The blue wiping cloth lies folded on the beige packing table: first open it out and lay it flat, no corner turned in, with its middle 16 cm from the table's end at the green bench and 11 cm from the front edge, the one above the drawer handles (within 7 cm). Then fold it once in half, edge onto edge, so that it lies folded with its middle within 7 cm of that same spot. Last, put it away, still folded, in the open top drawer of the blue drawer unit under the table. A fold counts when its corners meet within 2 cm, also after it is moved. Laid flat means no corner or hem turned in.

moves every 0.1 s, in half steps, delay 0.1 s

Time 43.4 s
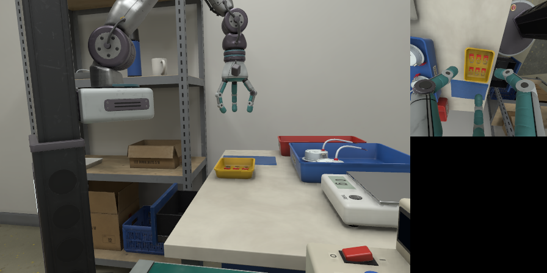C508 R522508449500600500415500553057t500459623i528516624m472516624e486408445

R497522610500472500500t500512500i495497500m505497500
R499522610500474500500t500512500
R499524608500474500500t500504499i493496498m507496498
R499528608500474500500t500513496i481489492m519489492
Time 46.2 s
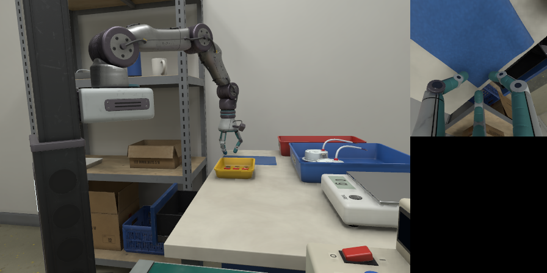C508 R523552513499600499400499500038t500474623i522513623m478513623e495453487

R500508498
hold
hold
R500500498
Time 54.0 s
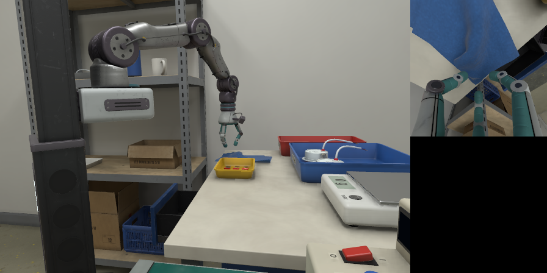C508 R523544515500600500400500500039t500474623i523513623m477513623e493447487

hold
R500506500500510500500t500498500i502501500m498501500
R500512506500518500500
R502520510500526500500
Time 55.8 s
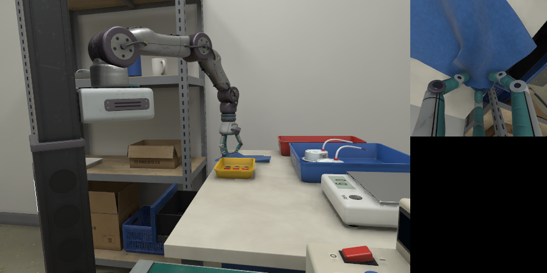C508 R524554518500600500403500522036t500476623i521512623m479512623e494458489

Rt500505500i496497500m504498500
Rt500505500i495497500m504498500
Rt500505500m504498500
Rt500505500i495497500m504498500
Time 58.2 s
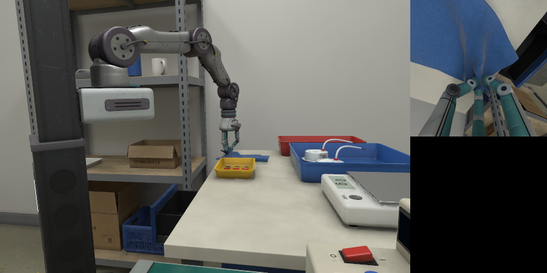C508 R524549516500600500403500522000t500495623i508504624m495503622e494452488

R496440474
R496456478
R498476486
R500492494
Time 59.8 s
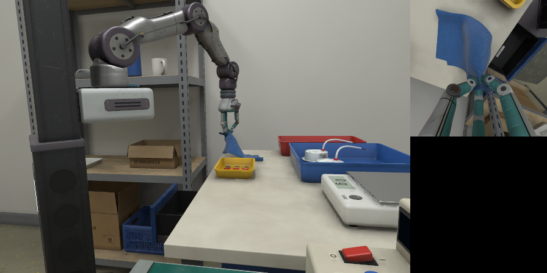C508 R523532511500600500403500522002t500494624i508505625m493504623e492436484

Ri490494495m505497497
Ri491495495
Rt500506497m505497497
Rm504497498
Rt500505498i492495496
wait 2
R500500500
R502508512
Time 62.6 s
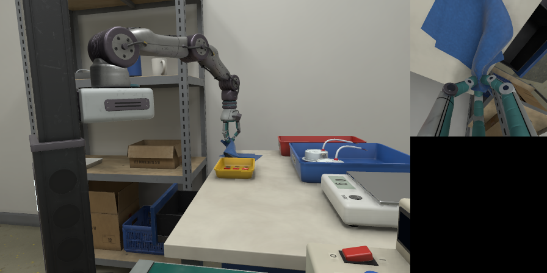C508 R526542528500600500403500522005t500491623i509505624m492505623e492458492

hold
Ri496498498
hold
Rm501499500
hold
R502486494i495497497
R504462488
R506446482
R506444482
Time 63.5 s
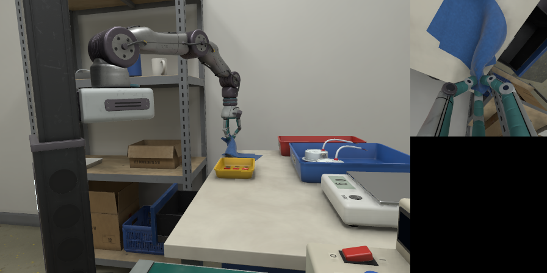C508 R527538527500600500403500522005t500491623i509505623m492504623e492455491

R504458486
Ri495497497
R500494496t500501500
Ri494497497
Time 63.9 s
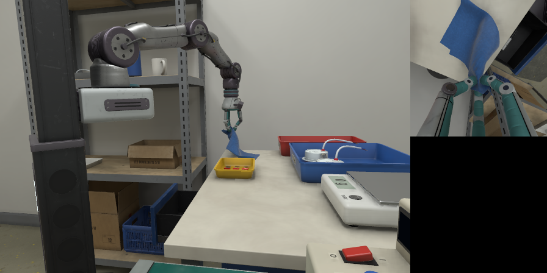C508 R528531525500600500403500522005t500491623i508505623m492504623e492447489

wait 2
Rt500499500i495497498
Rt500498500m499500500
Ri496497498
Ri496498497
Rt500499500
hold
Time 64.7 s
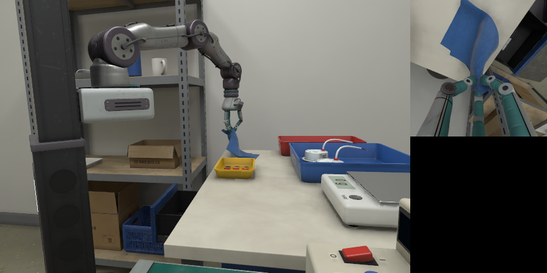C508 R528531525500600500403500522006t500489623i508504623m491505623e492448489

hold
Ri498499499
Rm500500499
Rt500501500i499499499
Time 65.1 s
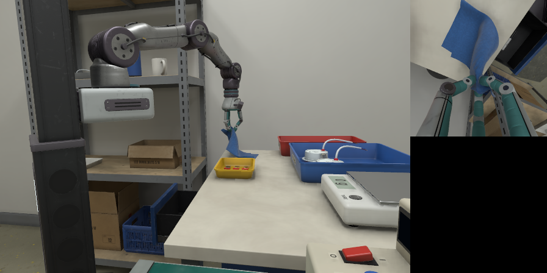C508 R528531525500600500403500522007t500489623i507504622m491505624e492448489

Rt500499500i501500499m498501499
Rt500498500i501501500
Ri502501500m498501500
Rt500499500
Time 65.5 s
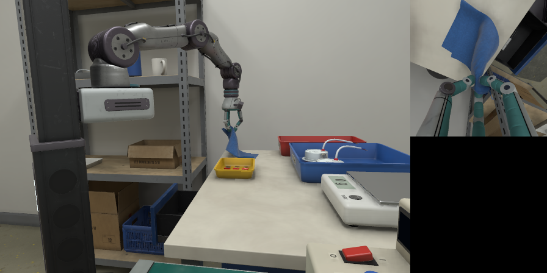C508 R528531525500600500403500522009t500488623i508505622m490506622e492448489

Ri502501501m500500501
Rt500501500
hold
hold
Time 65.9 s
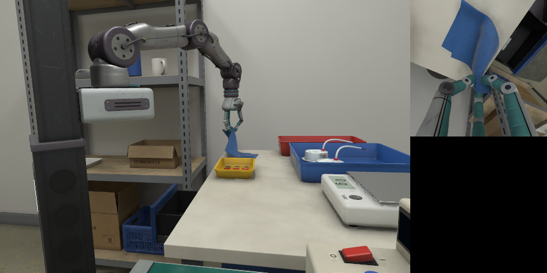C508 R528531525500600500403500522011t500488623i510506623m489506623e492448489

hold
hold
R500486498
R500472498
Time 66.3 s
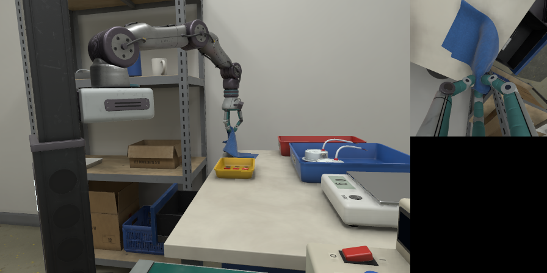C508 R528531525500600500403500522011t500488623i510506623m489506623e492448489

R498466496
R498470496
R500482498
R500492498
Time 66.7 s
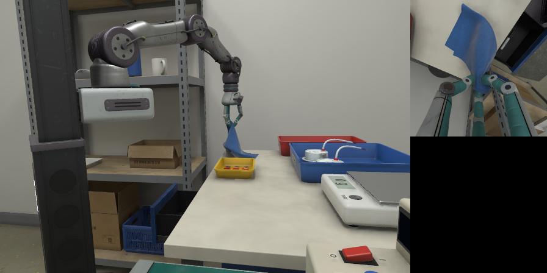C508 R528525525500600500403500522011t500488623i510506623m489506623e491444488

hold
hold
Rt500505500i496498500m505497500
hold
Rt500506500i496498500m505497500
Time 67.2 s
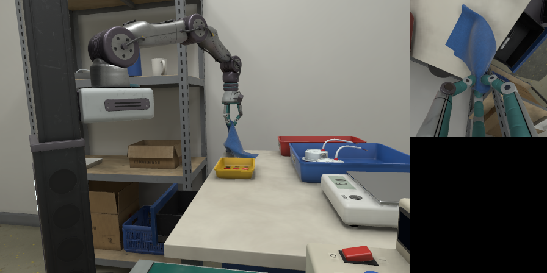C508 R528525525500600500403500522008t500490624i509505623m491505624e491443488

Rt500506500i495497500m506497500
Rt500506499m506496499
Rt500508499i494496499m508495500
Rt500503498i492495500m507496500
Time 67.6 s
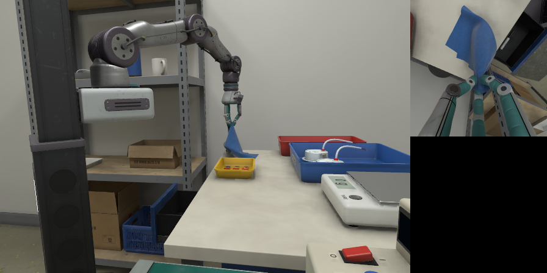C508 R528525525500600500403500522003t500492625i508505625m493504626e491443488

Rt500510494i488493493m513493492
Rt500524485i473484478m530483477
Rt500533475i464479459m540477458
Rt500535472i462478454m542476452
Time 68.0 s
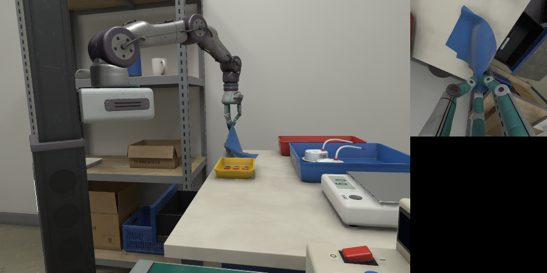C508 R528525525500600500403500522001t500494624i506504626m494504627e491443488

hold
Ri463479455
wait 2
R504470494500502500500
R508438488500506500500
R510410482500508500500
R510396476500510500500i463479456
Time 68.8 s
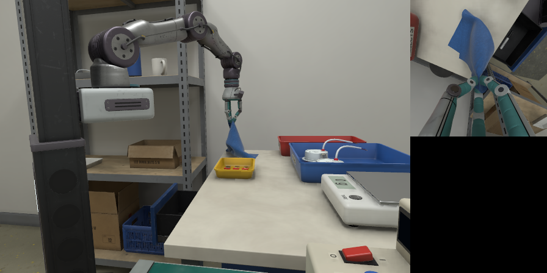C508 R529519524500600500403500524000t500494624i506503625m494504627e491440487

R512388472500512500500
R512390468500516500500
R510394460500518500500
R508400452500522500500
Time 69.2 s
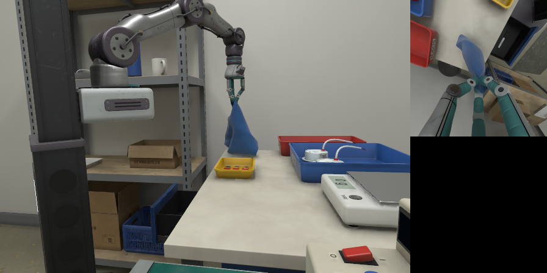C508 R531498519500600500405500532000t500494624i506503625m494504627e489429482

R508416450500522500500
R504434448500522500500
R502442438500526500500
R498446422500532502500
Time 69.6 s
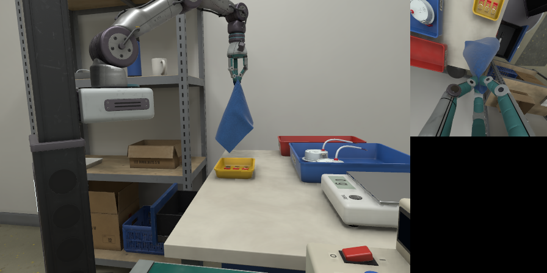C508 R532479508500600500412500548000t500494624i505503625m494503627e486418472

R492454410500536502500
R488466402500538502500
R484480398500538500500m542476452
R482490398500540500500
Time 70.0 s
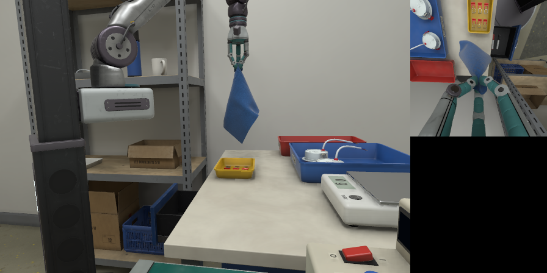C508 R530471490500600500427500569000t500494625i505503625m494503627e480407460

R480494398500540500500
R479496396500540502500
R477500396500538502500
R479500396500538502500
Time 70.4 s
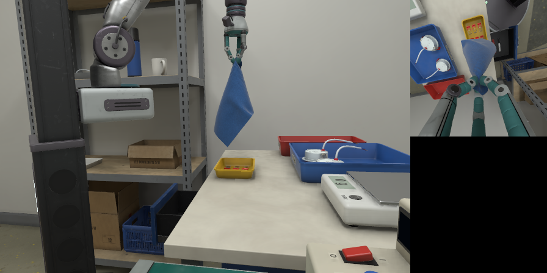C508 R526470469500600500449500586000t500494625i506503625m494503627e472400449

R480500398500540500500
R480500398500540500500
R480500398500540500500
R477500396500540502500
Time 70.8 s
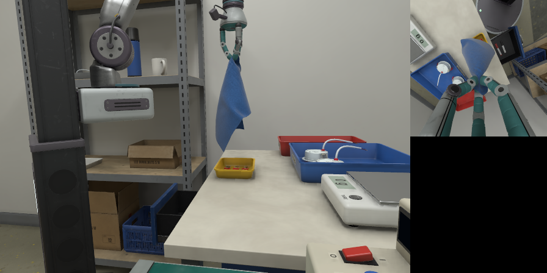C508 R521470449501600500475500597000t500494625i506503625m494503627e466397441

R474500398500540502500
R466502400500538500500
R458504402500538500500
R450504402500538500500
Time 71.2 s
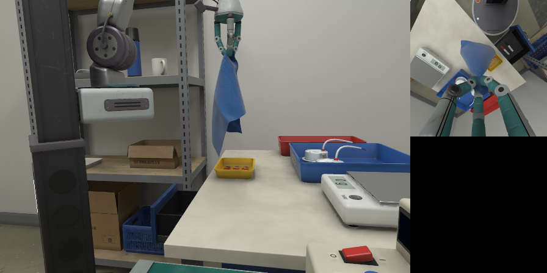C508 R516470431500600500499500600000t500494625i506503625m494503627e462395437

R442506404500538500500
R436508408500538500500
R430508412500538500500
R428510414500536500500
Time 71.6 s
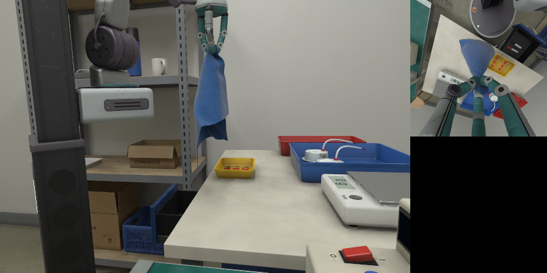C508 R504471411500600500526500597000t500494625i506503625m494503627e455394433

R428510414500536500500
R426512414500536500500
R424514416500536500500
R422522422500536500500
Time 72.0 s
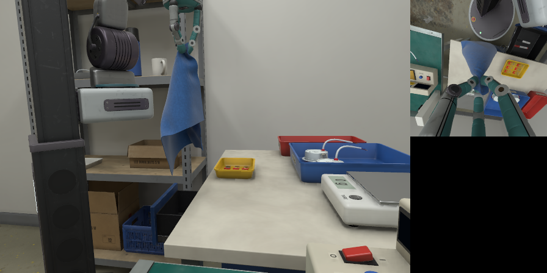C508 R488473394500600500550500587000t500494624i506504625m494503627e450393430

R420536438500534500500
R420548456500530500500
R434550478500522500500
R452544492500514500500
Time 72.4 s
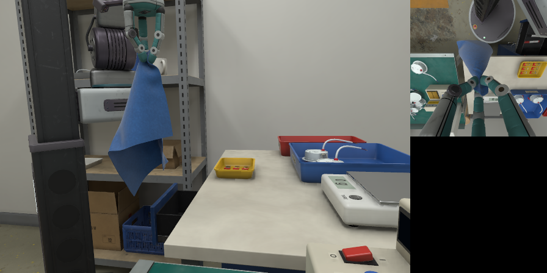C508 R469481381500600500570500571000t500495624i506504625m495503627e448394424

R476526498
R494510500500502500500
hold
hold
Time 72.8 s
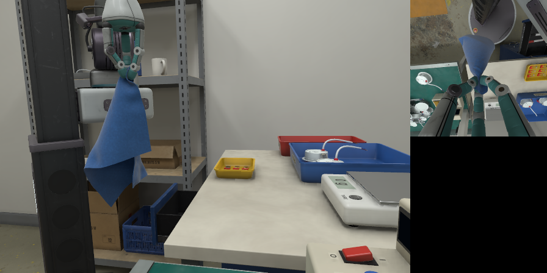C508 R464486381500600500573500568000t500495624i506504625m495503627e448394423

hold
hold
R502500502
hold
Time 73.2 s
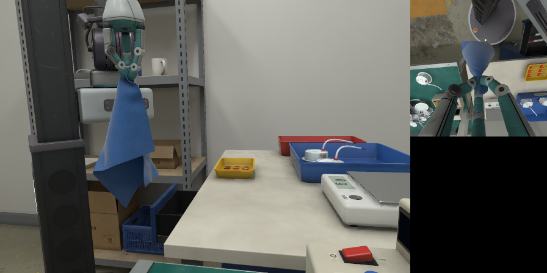C508 R464486381500600500573500568000t500495624i506504625m495503627e448394422

hold
hold
hold
hold
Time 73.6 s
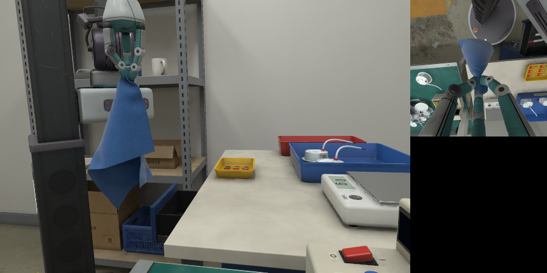C508 R464486381500600500573500568000t500495624i506504625m495503627e447394423

hold
hold
hold
hold
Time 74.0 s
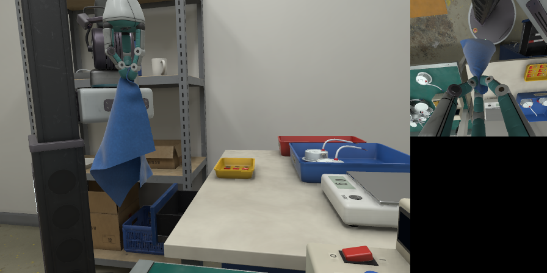C508 R464486381500600500573500568000t500495624i506504625m495503627e447394423

hold
hold
hold
hold
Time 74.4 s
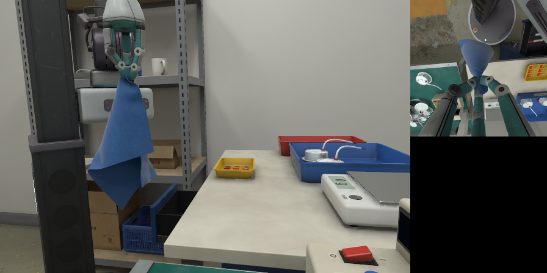C508 R464486381500600500573500568000t500495624i506504625m495503627e447394423

R504506502
R504530502
R502560502
R502590504
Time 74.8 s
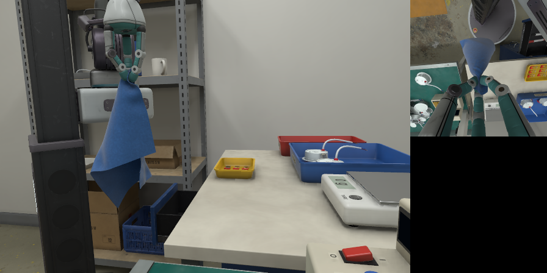C508 R465488381500600500573500568000t500495624i506504625m495503627e448395421

R502606504
R506612504
R510612504
R518606504
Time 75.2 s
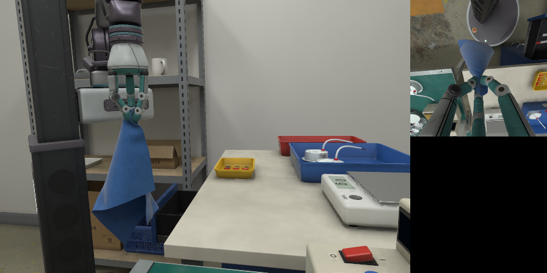C508 R465509381500600501573500568000t500495624i506504625m495503627e455402406

R526600502
R536592500
R542586498
R546580496
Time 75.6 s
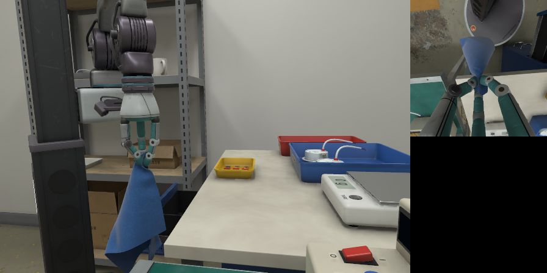C508 R470530382500600501573500568000t500495624i506504625m495503627e466417390

R548574496
R552562496
R556548496
R558534496
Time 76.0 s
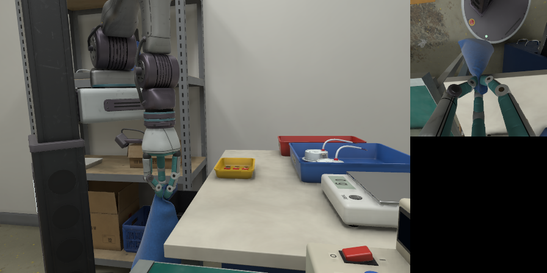C508 R481546380500600501573500568000t500495624i506504625m495503627e479434385

R558522496
R560514496
R562510494
R566506494
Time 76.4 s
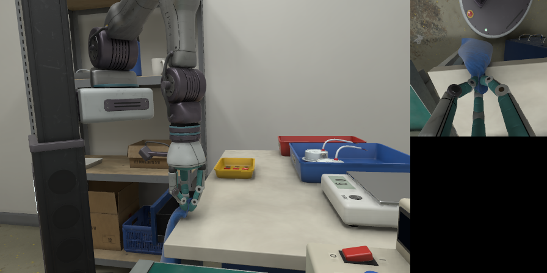C508 R492551379500600500573500568000t500495624i506504625m495503627e485438387

R566504494
R560502494
R552502494
R532502498
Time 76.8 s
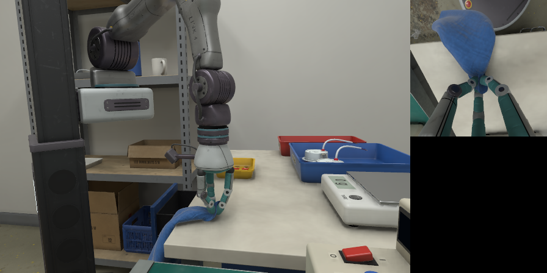C508 R506552377500600500573500568000t500495624i506504625m495503627e492442391

R512500500
hold
hold
hold
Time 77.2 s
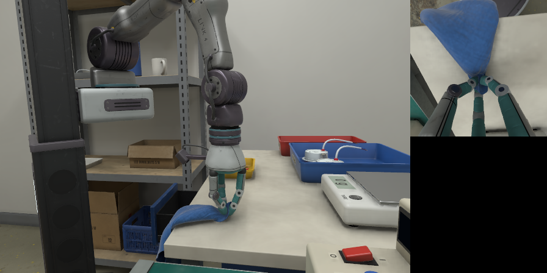C508 R509552377500600500573500568000t500495624i506504625m495503627e492443392

hold
R498500502
hold
hold
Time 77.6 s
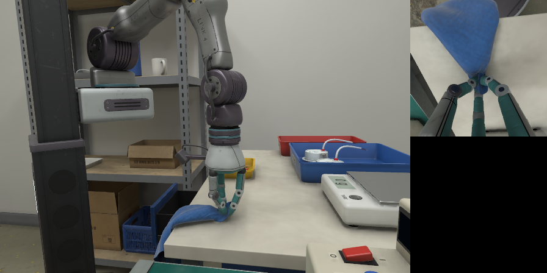C508 R508552377500600500573500568000t500495624i506504625m495503627e492442392

hold
hold
hold
hold
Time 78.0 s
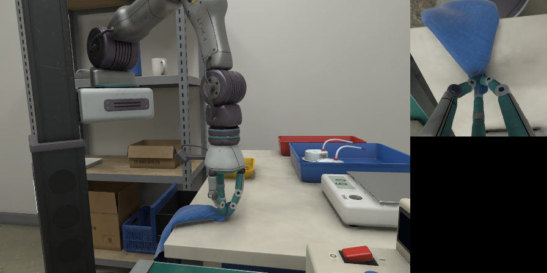C508 R508552377500600500573500568000t500495624i506504625m495503627e492442392

hold
hold
hold
hold
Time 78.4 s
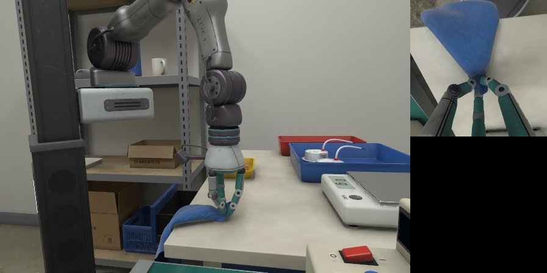C508 R508552377500600500573500568000t500495624i506504625m495503627e492442392

hold
hold
hold
R478492504
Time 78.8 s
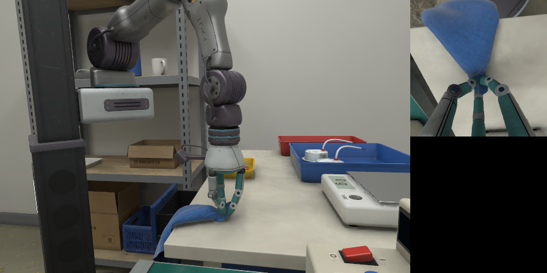C508 R508552377500600500573500568000t500495624i506504625m495503627e492442392

R456484506
R442480506
R438480508
R438482510
